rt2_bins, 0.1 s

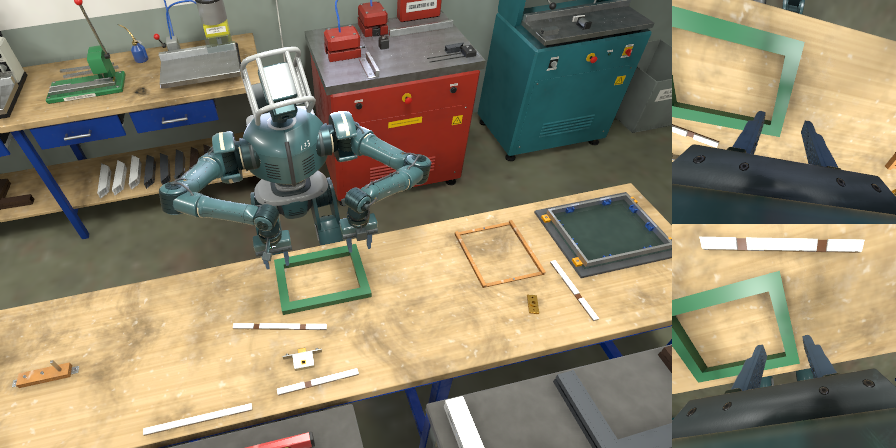R 468 -111 1045, 1 0 -100, -2 -100 0, 52. L 470 160 1045, 0 0 -100, 2 100 0, 52. Base. Camera 1459 -77 2250, -67 11 -73, 22 97 -5

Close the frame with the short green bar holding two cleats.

1 128 128 128 128 128 128 135 128 128 128 128 128 128 135 128 128 128
